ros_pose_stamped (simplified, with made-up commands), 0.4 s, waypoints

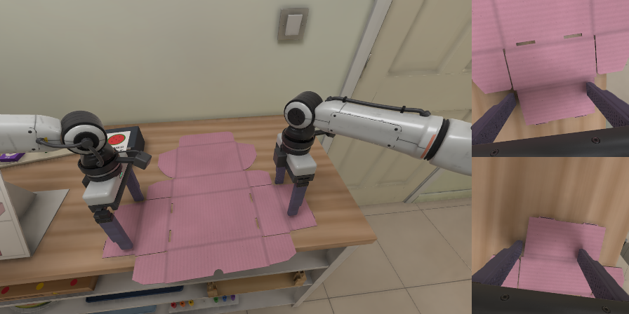R 504 -95 17, -8 -2 -100, -96 -25 8, 100. L 391 294 18, -8 -2 -100, -97 -25 8, 128. Base. Head 6 45. Camera 151 8 502, 71 7 -70, 10 -99 0
right_pose: {position: {x: 0.5042, y: -0.0948, z: 0.0170}, orientation: {x: 0.791, y: -0.610, z: -0.024, w: 0.032}}
right_gripper: {position: 0.1000}
left_pose: {position: {x: 0.3908, y: 0.2943, z: 0.0182}, orientation: {x: 0.789, y: -0.613, z: -0.027, w: 0.032}}
left_gripper: {position: 0.1279}
base: {forward: 0.0000, left: 0.0000, turn_left: 0.000}
head: {pan: 0.100, tilt: 0.781}

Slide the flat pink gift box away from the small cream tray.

right_pose: {position: {x: 0.5048, y: -0.1222, z: 0.0165}, orientation: {x: 0.791, y: -0.611, z: -0.024, w: 0.031}}
left_pose: {position: {x: 0.3930, y: 0.2562, z: 0.0179}, orientation: {x: 0.789, y: -0.613, z: -0.025, w: 0.032}}
left_gripper: {position: 0.1280}
